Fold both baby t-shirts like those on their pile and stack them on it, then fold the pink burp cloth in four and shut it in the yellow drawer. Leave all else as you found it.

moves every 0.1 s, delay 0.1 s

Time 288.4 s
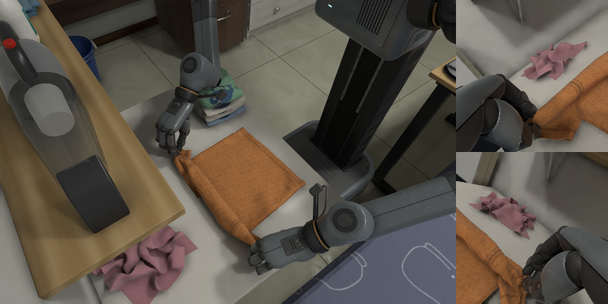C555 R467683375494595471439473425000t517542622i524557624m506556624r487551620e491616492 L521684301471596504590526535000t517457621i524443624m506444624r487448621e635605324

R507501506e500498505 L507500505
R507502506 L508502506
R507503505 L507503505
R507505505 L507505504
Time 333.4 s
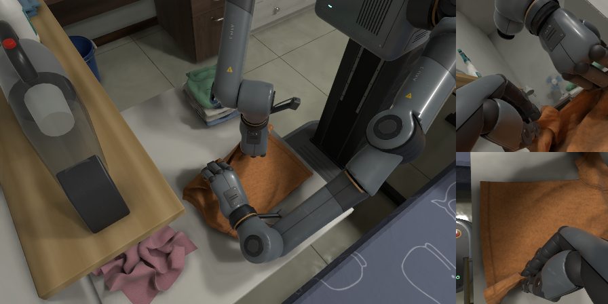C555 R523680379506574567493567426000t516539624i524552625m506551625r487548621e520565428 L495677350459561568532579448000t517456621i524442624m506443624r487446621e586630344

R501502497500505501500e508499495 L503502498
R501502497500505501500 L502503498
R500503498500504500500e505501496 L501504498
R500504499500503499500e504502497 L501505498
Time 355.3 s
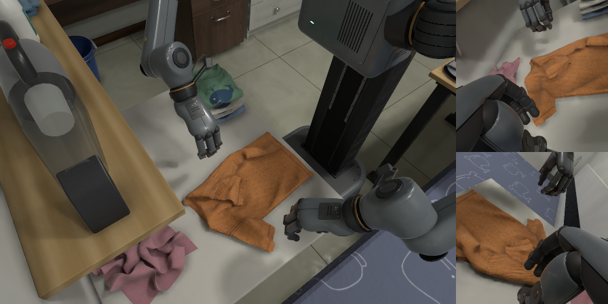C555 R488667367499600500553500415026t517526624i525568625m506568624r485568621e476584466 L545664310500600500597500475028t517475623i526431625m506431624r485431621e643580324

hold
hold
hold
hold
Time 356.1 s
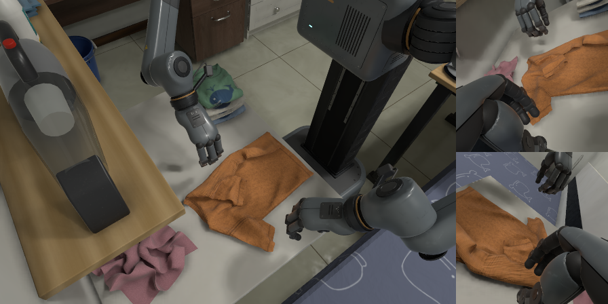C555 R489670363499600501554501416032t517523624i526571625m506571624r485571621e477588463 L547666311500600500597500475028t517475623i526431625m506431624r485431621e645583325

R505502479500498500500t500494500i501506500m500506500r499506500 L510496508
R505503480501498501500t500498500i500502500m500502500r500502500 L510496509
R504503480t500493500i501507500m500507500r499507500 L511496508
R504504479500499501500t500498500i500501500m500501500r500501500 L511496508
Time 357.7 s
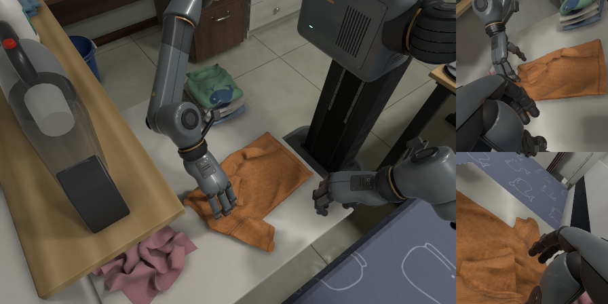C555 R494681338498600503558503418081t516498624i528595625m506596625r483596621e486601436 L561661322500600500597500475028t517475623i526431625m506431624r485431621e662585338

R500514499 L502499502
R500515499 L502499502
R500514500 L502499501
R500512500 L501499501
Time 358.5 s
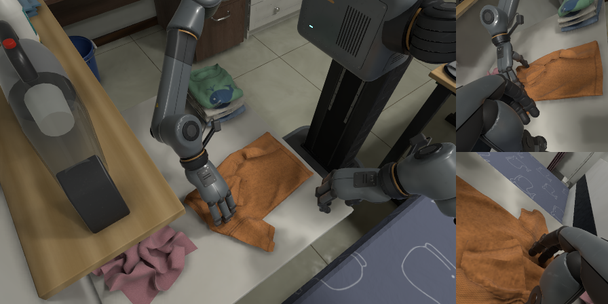C555 R494689337498600502558503418081t516498624i528596625m506595624r483596621e487607434 L563660323500600500597500475028t517475623i526431625m506431624r485431621e664585340

hold
Rm500501501
hold
L499501499
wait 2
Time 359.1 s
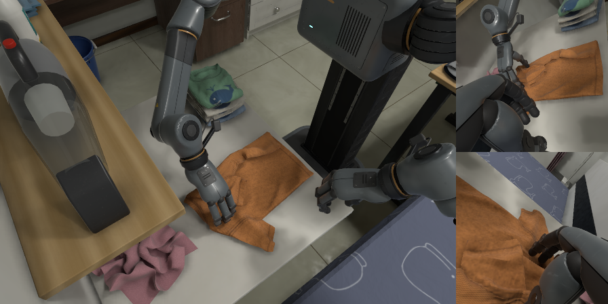C555 R494688337498600502558503418082t517498624i528596625m506596625r483596621e487607435 L562660323500600500597500475028t517475623i526431625m506431624r485431621e664585340

Rm500502500
hold
hold
R500505500
Rt500499500
Rm500502501
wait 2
R499505501t500498500i500502500m500505501r500502500
R499505502t500497500i500504500m500506501r500503500
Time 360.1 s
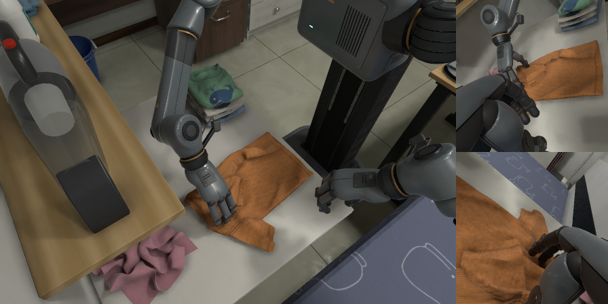C555 R494689337498600501558502418082t517497624i528596625m506595624r483596621e487608435 L562660323500600500597500475028t517475623i526431625m506431624r485431621e663585340

R499505503t500496500i500505500m500508501r500504500
R499505503t500496500i500504500m500508501
Rt500496499m500508500r500503500
R499506502t500495499i500502500m500508500r500504500
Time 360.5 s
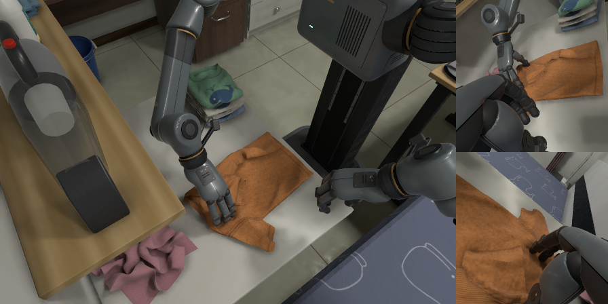C555 R493689338498600501558502418092t517493624i529602625m506601625r483600621e486607435 L562660323500600500597500475028t517475623i526431625m506431624r485431621e663585340

R499506502
R499505503t500496498i500502499m500506499r500503500
Rt501498499i500503499m500505499r500502500
R499505502i501505498m500506499r500503500
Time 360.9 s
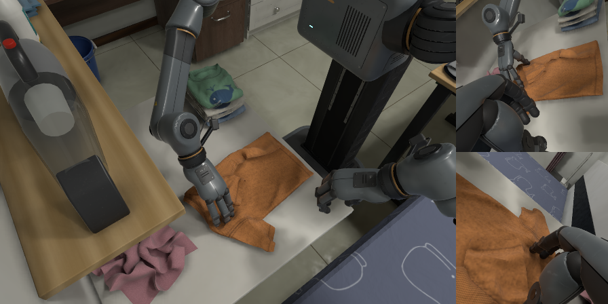C555 R493689339498600501558502418096t516487622i529602625m506607624r482604621e486607436 L562660323500600500597500475028t517475623i526431625m506431624r485431621e663585340

R499504503i501505498m500504500
R499504503i501505498
Rt500501501m500500501
Rm500499501
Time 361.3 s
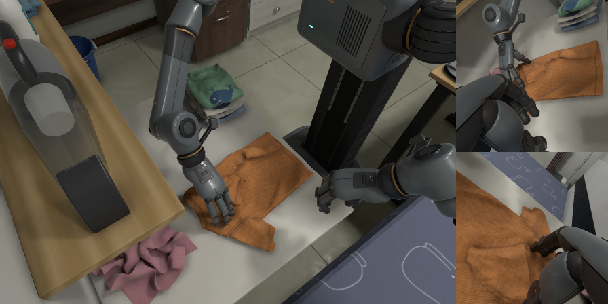C555 R492689339498600501558502418096t517486621i529605624m506612624r482607621e486607437 L562661323500600500597500475028t517475623i526431625m506431624r485431621e663585340

Rm500498501
Ri500502499m500497501
R501503501i500501500m500495501
R501497501i500501500
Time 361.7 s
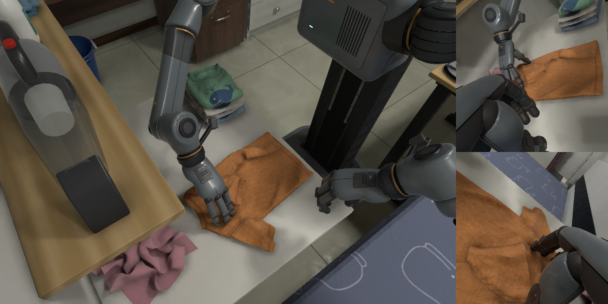C555 R492689339498600501558502418096t517487622i529606624m506612624r482607621e486607437 L562661323500600500597500475028t517475623i526431625m506431624r485431621e663585340

R501490501i500499500m500495501r500498500
R501484500t500505502i500495502m500496501r501493500
R501481500t500509503i500494502m500497501
R501481501t500515504i500493502m500495501r500496500
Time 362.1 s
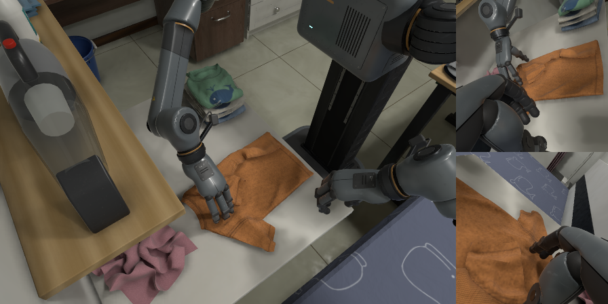C555 R493685340498600502558503418096t517488622i529602625m506607625r482603621e485604437 L562661323500600500597500475028t517475623i526431625m506431624r485431621e664585340

R502481500t499500500i500501500m500499499r500501500
R505483498500499499500t499497499i500502499m500502499
R507483496500498499500t500497499i500502499m500500499r500498500
R510483494500498500500i500499499m500495500
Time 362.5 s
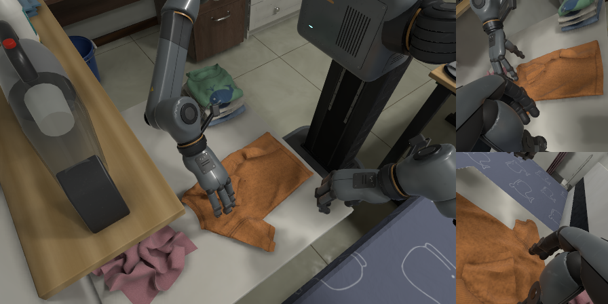C555 R494677339499600502559503419091t517494624i528598626m506605625r483601621e485599438 L562661323500600500597500475028t517475623i526431625m506431624r485431621e664585340

R513484492500497500500t500503500i500500499m500493500r500496500
R515486491499496499500t500504499i500502498r500496500
R516487489499495499500i500501498m500495500r500496500
R517488488499495499500t500503500i500496498m500495500r500496500
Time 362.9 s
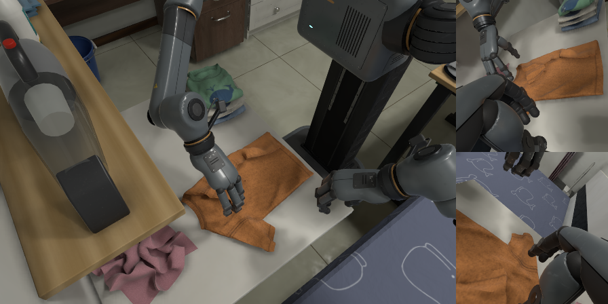C555 R500670336499600502563502422082t517498624i528595626m506598625r483596621e486596435 L562661323500600500597500475028t517475623i526431625m506431624r485431621e663585340

R518489487499496499500t500506500i499492499m500493500r500496500
R518492488499496500500t500506500i500497500r500495500
R516493490499496500500t500505500i500495500m500495500r500495500
R509496494t500504500m500495500r500495500
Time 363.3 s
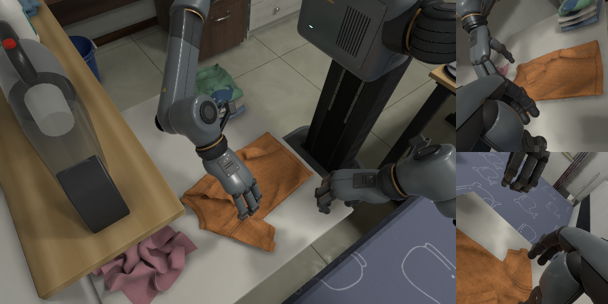C555 R508666330500600500568501426069t517505624i527590625m506591625r484590621e490595430 L562661323500600500597500475028t517475623i526431625m506431624r485431621e663585340

Rt500504500i500498500m500499500
R500500500t500502500i500499500m500498500
Rt500504500i500497500m500498500
R501500499t500502500i500498500m500497500r500497500
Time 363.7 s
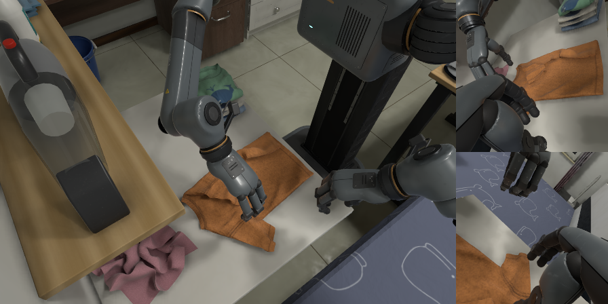C555 R509665329500600500568500427063t517508624i527586625m506587625r484587621e491595429 L562661323500600500597500475028t517475623i526431625m506431624r485431621e663585340

R506503495500499500500t500501500i500500499m500499500r500496500
R511506491500498500500t500505500i500498500m500498500r501494500
R514508489500497500500t499502500m500498500r500498500
R514509488500497500500t499506500i499492500m500492500r500495500
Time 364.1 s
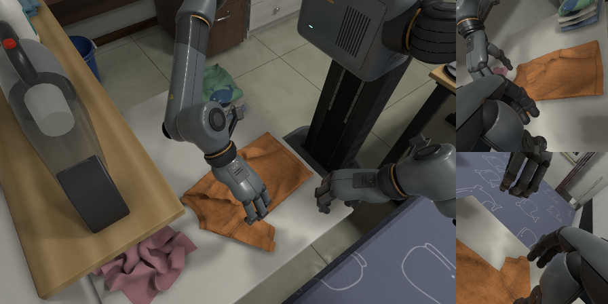C555 R512667326500600500570500428056t517512624i527584625m506585625r484582621e493597426 L562661323500600500597500475028t517475623i526431625m506431624r485431621e663585340

R515511488500497500500t500504500i499489500m500488500r500495500
R515513488500497500500t500506500i499489500m500488500r501493500
R513515488500497500500t500509500i500495500m500495500
R511516489500497500500t500509500i500495500m500495500r500495500
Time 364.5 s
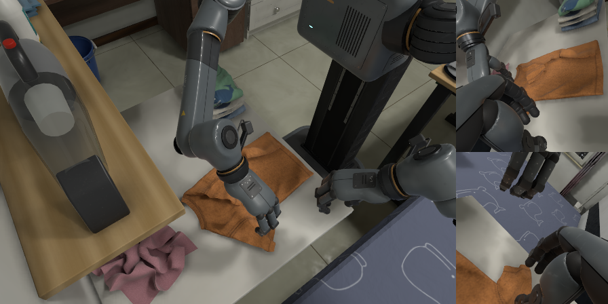C555 R519672321500600500573500432038t517517624i526572625m506572625r485575621e499602420 L562661323500600500597500475028t517475623i526431625m506431624r485431621e663585340

R509517492499497500500t500502500m500498500r501494500
R507517494499497500500t501506499i499493499m500495499
R505517496500498500500t500502500i500499500m500498500
R503518497500498500500t500505499i500498499m500498499
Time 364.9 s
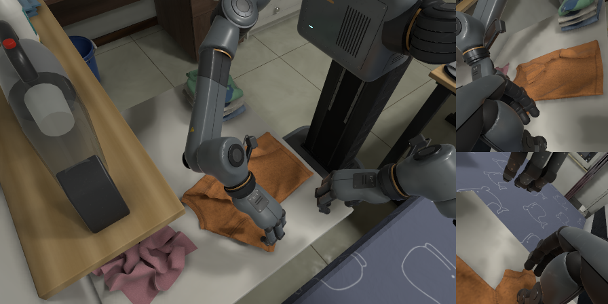C555 R522678318500600500576500435028t517524623i525568624m506569625r485570621e506610415 L562661323500600500597500475028t517475623i526431625m506431624r485431621e663585340

R502518498t500500501i500502500m500501500
R501517499500499500500t500499500
R501516500m500501501
R501514500500499500500
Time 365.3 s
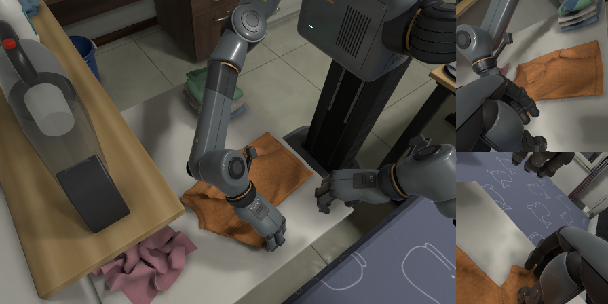C555 R523687317501600501577500437026t517526623i525568624m506568624r485569621e512617413 L562661323500600500597500475028t517475623i526431625m506431624r485431621e663585340

R500508499
hold
hold
hold
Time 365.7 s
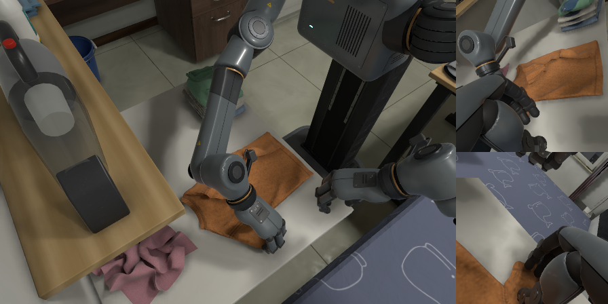C555 R523689317501600500578500437026t517525623i525568624m506567624r485569621e516621412 L562660323500600500597500475028t517475623i526431625m506431624r485431621e663585340

R499505501e497498501
R500506501m500502501e498498500
Rt499501501
Rt500502500m500501501r500495500
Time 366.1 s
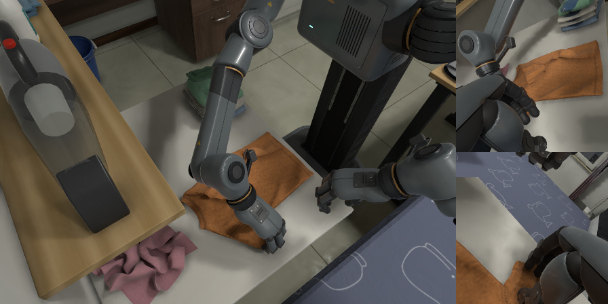C555 R523689317500600500578500437026t517525623i525568624m506567624r485569621e515620412 L563660323500600500597500475028t517475623i526431625m506431624r485431621e663585340

Rt500506499i500498500m500499500
Rt500507498i500497499r500495500
Rt500505499i500498500
R500506501t500502500
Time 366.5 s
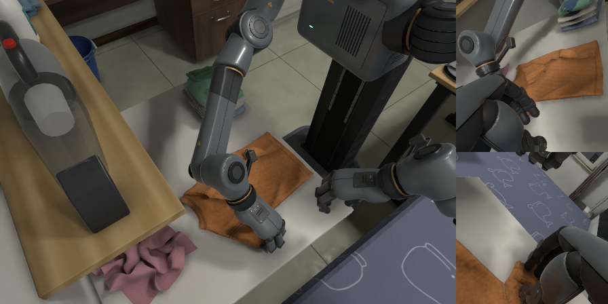C555 R523689317500600500578500437021t517529623i525566624m506566623r486564621e515620412 L562661323500600500597500475028t517475623i526431625m506431624r485431621e663585340

Rm500500501
Rt500499500r500499500
Ri500501500
Rt500498501
hold
R499505501t500502500i500499500m500499501
Rt501507498i500496499m500498500
R499504501t501513496i499492498m500496499r500499500
Rt501514496i499492498
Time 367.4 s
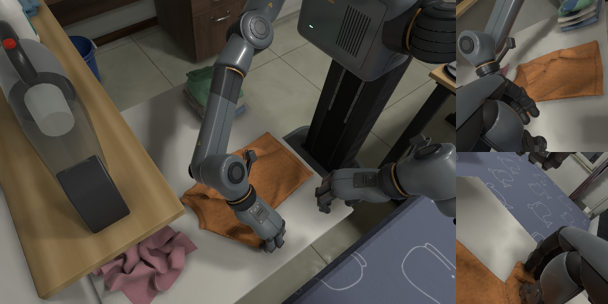C555 R523689317500600500578500437018t517531623i525566624m506565623r486562621e515620412 L562660323500600500597500475028t517475623i526431625m506431624r485431621e663585340

Rm500497500
R499502502r500499500
Rt501504499i500497499m500498501r500498500
Rt501504499i500496499m500498501r500498500
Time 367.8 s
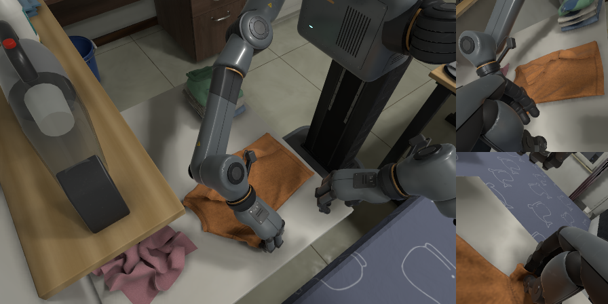C555 R523689317501600500578500437000t518543619i525559622m506561622r486561621e515620412 L562661323500600500597500475028t517475623i526431625m506431624r485431621e664585340

Rm500498501r500498500
Rt501505498i500495499m500497500r500498500
hold
Rt501506498i500495499
Rm500498500r500499500
Ri500495498
Rt501507498i500494498r500499500
Rm500498500
Rr500499500
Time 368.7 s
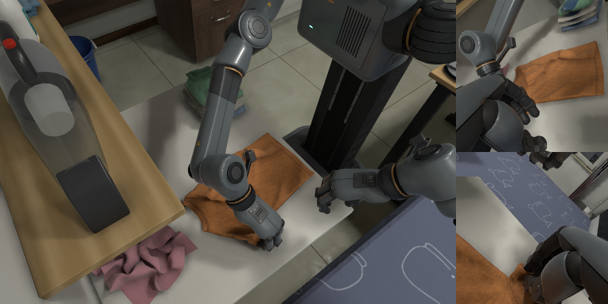C555 R523689317501600500578499437000t518543620i525558623m506558622r487556621e514620412 L562661323500600500597500475028t517475623i526431625m506431624r485431621e664585340

Rm500497500
Rt501507497i499493498r500499500
hold
Rt501508497r500499500
hold
Rm500497500
Ri499493498
hold
R498500502499500499500t501509497r500499500
R498495502498500498500
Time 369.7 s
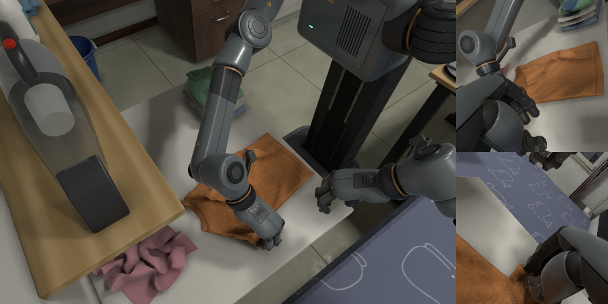C555 R523689317501600500578499437000t518543621i524557624m506556623r487555621e514620412 L562661323500600500597500475028t517475623i526431625m506431624r485431621e663585340

R498490502497500496500i499492497m500497499
R498487502496500495500t501510496r500499500
R498485502495501494500
R498484502495501494500m500497499
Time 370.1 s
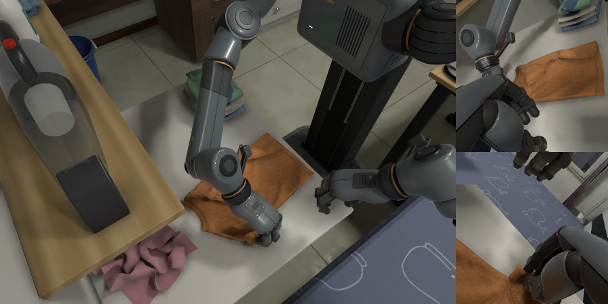C555 R522685317507600495578491438000t518543621i524557624m506556623r487553621e508616415 L562661323500600500597500475028t517475623i526431625m506431624r485431621e663585340

R497484503495501493500
R496484504495501493500
R494485506495502493500
R493485508494503493500
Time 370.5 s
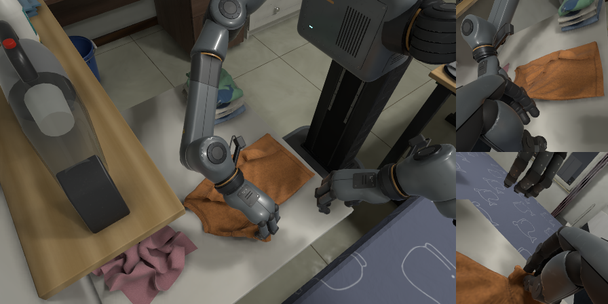C555 R521678318516598487575479437000t517543621i524557624m506556623r487553621e500614420 L562661323500600500597500475028t517475623i526431625m506431624r485431621e663585340

R492486510494503493500
R491488511494503494500
R491490510495503494500
R491492509495502494500
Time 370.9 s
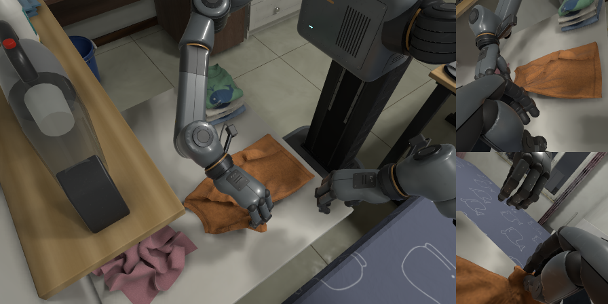C555 R518673322523595478570468436000t517543621i524557624m506556624r487553621e492614429 L562661323500600500597500475028t517475623i526431625m506431624r485431621e664585340

R492494510495502494500
R492495510495503495500
R492495509496503495500
R493497509496502496500
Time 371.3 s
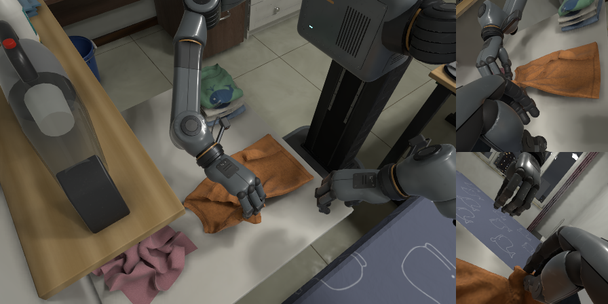C555 R515669326530590469564457436000t517543621i524557624m506556624r487553621e486617438 L562661323500600500597500475028t517475623i526431625m506431624r485431621e664585340

R495498506
hold
hold
hold
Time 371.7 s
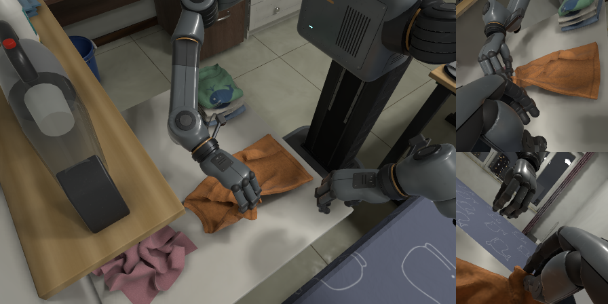C555 R513669328532588466562453437000t517543621i524557624m506556624r487553621e484618442 L562661323500600500597500475028t517475623i526431625m506431624r485431621e663585340

hold
hold
R497499503498501498500
R494499506496502496500
R493499508495502495500
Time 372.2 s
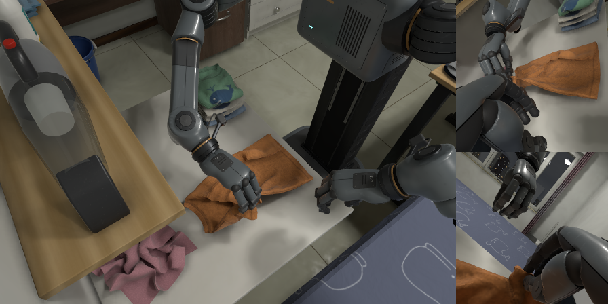C555 R513668328533588465561452437000t517543621i524557624m506556624r487553621e484619443 L562661323500600500597500475028t517475623i526431625m506431624r485431621e664585340

R492499509495501495500
R491500510495501495500
R491501510494502494500
R491503511494502494500
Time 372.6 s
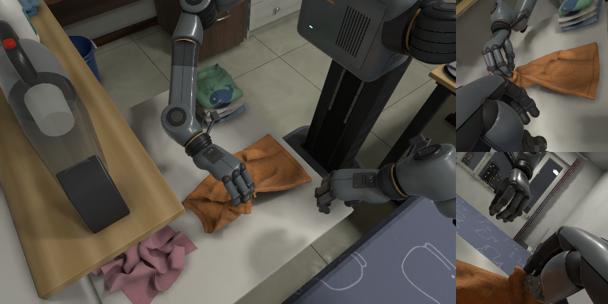C555 R510668331538583459557444439000t517543621i524557624m506556624r487553621e483624449 L562661323500600500597500475028t517475623i526431625m506431624r485431621e663585340

R491505511494501495500
R492506510495501496500
R492506509496501496500
R496504506497500497500
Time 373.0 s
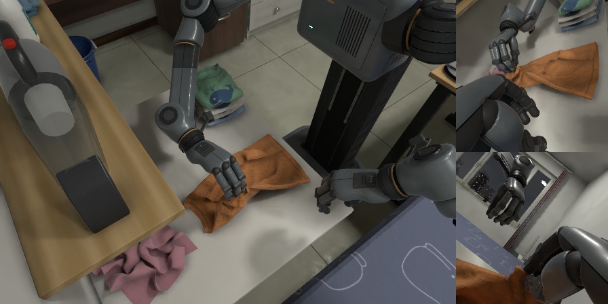C555 R506670336543575451550434443000t517543621i524557624m506556624r487553621e483631455 L562661323500600500597500475028t517475623i526431625m506431624r485431621e663585340

hold
hold
hold
hold
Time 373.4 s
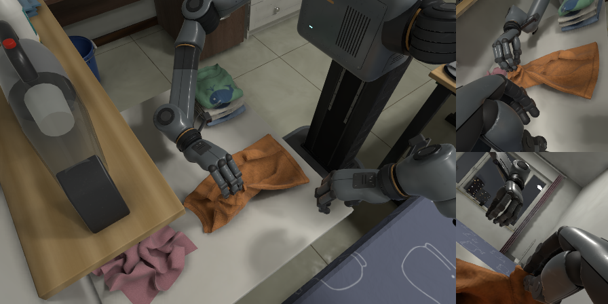C555 R505671338545573449548431445000t517543621i524557624m506556624r487553621e484633457 L562661323500600500597500475028t517475623i526431625m506431624r485431621e663585340

hold
L495502507501507503500t500501500i500499500m500498500r500499500
L491505513502513506500t500503500i500497500m500497500r500497500
L489508515503515507500
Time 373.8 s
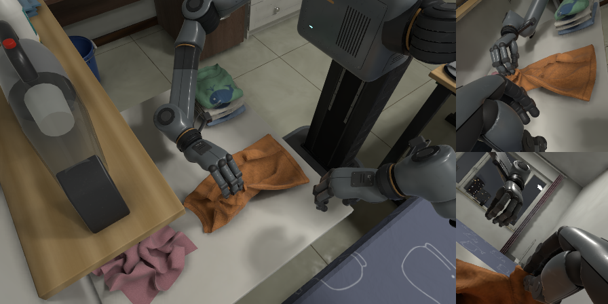C555 R505671338545573449548432445000t517543621i524557624m506556624r487553621e484633456 L561661325497600501595503469029t517476623i526430625m506430624r485430621e663585339

L489509516503516507500t500503500i500498500m500497500r500498500
L488509517504516507500i500498500r500498500e483495485
L488510516504516507500t500503500i500498500m500497500r500498500e480495483
L489512516505516507500i500498500r500498500
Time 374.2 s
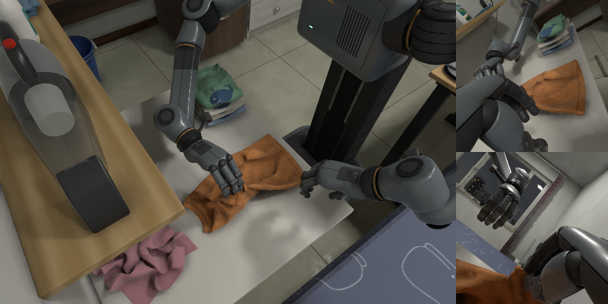C555 R505671338545573449548432445000t517543621i524557624m506556624r487553621e484633456 L555665332488599508584514448035t517479623i526427625m506427624r485427621e657585334

L488512515505516507500t500503500i500497500m500498500r500498500
L489513515505515506500m500498500r500498500
L490513514505515506500t500503500i500498500m500498500r500497500e474507483
L491514514505514505500i500498500m500498500
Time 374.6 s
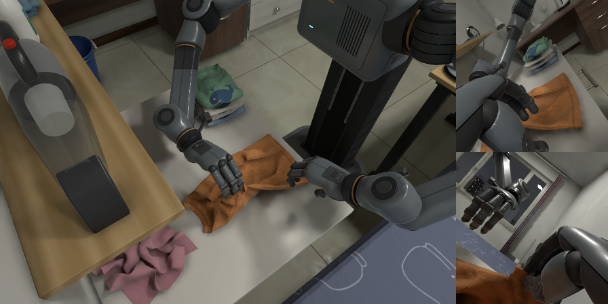C555 R505671338545573449548432445000t517543621i524557624m506556624r487553621e484633456 L550670339482597519568526431041t517482623i526424625m506424624r485424621e646584326

L491515512505513504500t500503500i500498500m500498500r500498500
L492515510504512504500i500498500m500498500r500498500
L494517509504510503500t500502500i500498500m500498500r500498500
L496518508504509503500
